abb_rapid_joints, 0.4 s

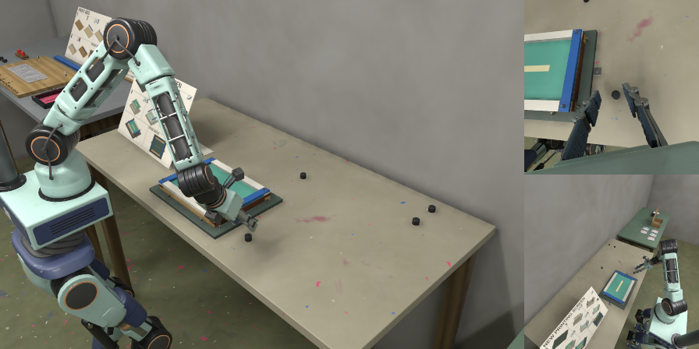R joints 44 40 -30 116 75 57 -142, 349 -362 71, 56 16 -81, 26 -97 -1, 47. Torso joints 391. Base. Camera -310 -1213 879, 56 65 -52, 74 -67 -4
MoveAbsJ [43.6,39.8,-29.9,115.5,75.0,56.9,-141.8], vmax, fine, tool0;
g_MoveTo 46.9;
Set_torso [391.0];
Set_base [0.0,0.0,0.0];

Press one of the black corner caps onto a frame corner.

MoveAbsJ [44.2,40.4,-29.7,115.1,75.6,56.9,-142.6], vmax, fine, tool0;
Set_base [0.1,-0.1,0.0];
